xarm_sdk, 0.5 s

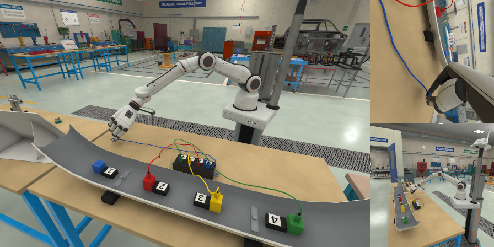R 826 -434 43, 42 -47 -78, 78 63 4, 0, tips 21 52 176, 23 82 178, 9 63 90, -14 59 81, -31 59 73. Base. Camera 1200 372 580, -68 -55 -48, -63 77 2
arm.set_servo_cartesian([825.5, -434.0, 43.2, 176.7, 38.9, 127.0])
arm.set_gripper_position(0)
arm.move_thumb(21.3, 52.4, 175.8)
arm.move_index(22.5, 81.9, 178.0)
arm.move_middle(9.4, 62.8, 90.3)
arm.move_ring(-14.3, 58.9, 80.7)
arm.move_little(-30.7, 58.8, 72.7)
base.move(0.0, 0.0, 0.0)

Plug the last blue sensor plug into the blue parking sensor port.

arm.set_servo_cartesian([835.1, -413.6, 79.8, 159.5, 30.1, 105.0])
arm.move_thumb(23.2, 69.3, 171.0)
arm.move_index(25.7, 64.8, 172.0)
arm.move_middle(9.3, 63.4, 89.0)
arm.move_ring(-14.3, 61.7, 79.2)
arm.move_little(-30.1, 58.8, 72.2)
base.move(-0.1, 0.1, 0.0)
